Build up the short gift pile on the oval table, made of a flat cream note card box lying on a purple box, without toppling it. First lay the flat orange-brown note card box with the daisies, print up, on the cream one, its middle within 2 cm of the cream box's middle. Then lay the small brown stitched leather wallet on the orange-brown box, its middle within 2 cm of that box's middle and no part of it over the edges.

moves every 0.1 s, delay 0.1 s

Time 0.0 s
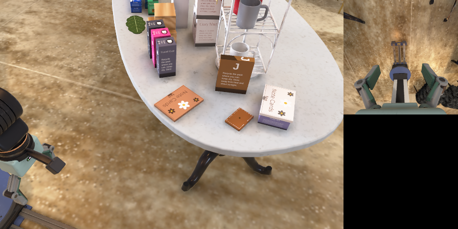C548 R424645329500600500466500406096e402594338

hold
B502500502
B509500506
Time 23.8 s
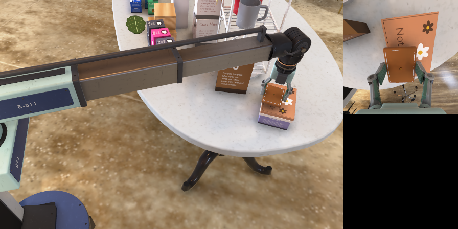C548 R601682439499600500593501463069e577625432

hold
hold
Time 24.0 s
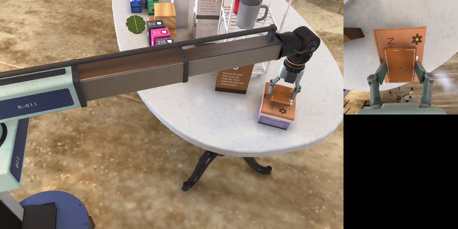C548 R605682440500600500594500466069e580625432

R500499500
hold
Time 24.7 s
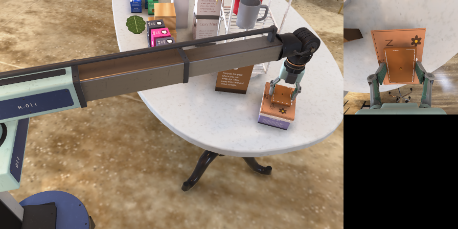C548 R605684440500600500594500466069e581627433

R500509500
R500505500500500500521
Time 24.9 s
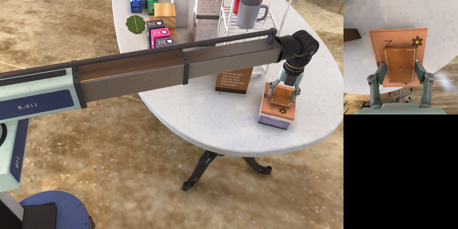C548 R605686440500600500594500466069e581629433

hold
hold
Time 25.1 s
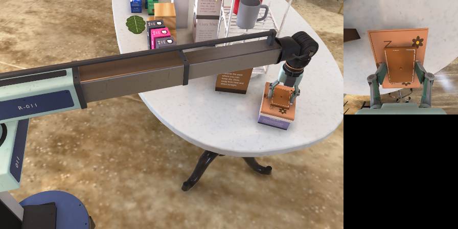C548 R605687440500600500594500466080e581630433

hold
hold
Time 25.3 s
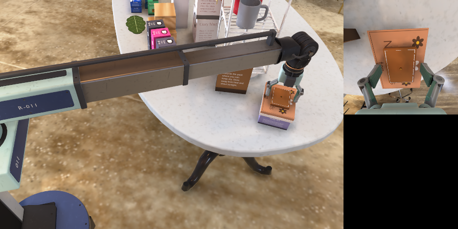C548 R605687440500600500594500466090e581630433

hold
R500478500
R500456500
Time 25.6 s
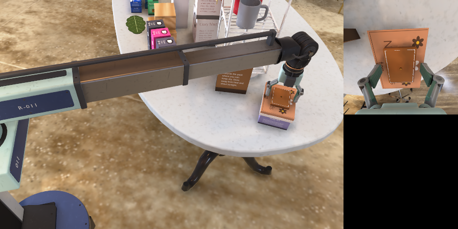C548 R605687440500600500594500466090e581630433

R499439500
R499441500
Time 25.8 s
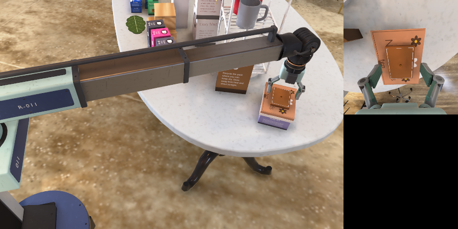C548 R605680440500600500594500466090e581624433

R500460500
R500480500
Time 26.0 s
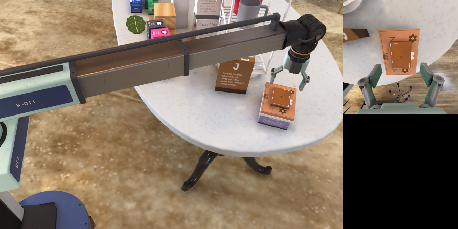C548 R605669440500600500594500466090e581614433

hold
hold
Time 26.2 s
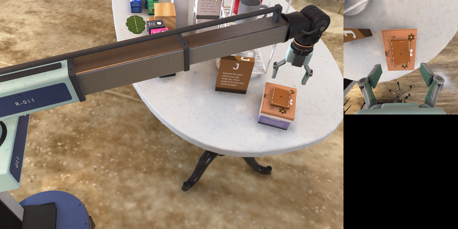C548 R605664440500600500594500466090e581610433

hold
hold
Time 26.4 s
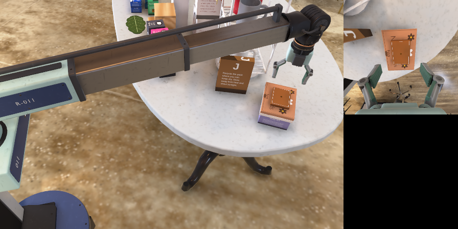C548 R605664440500600500594500466090e581610433

hold
hold
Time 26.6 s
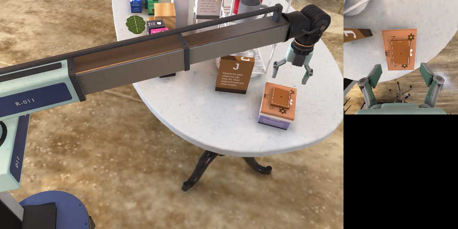C548 R605664440500600500594500466090e581610433

hold
hold
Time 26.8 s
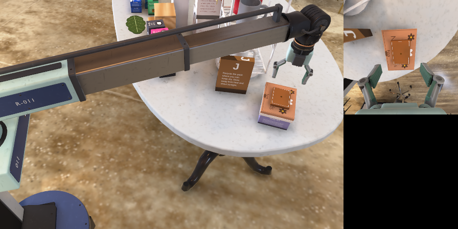C548 R605664440500600500594500466090e581610433

hold
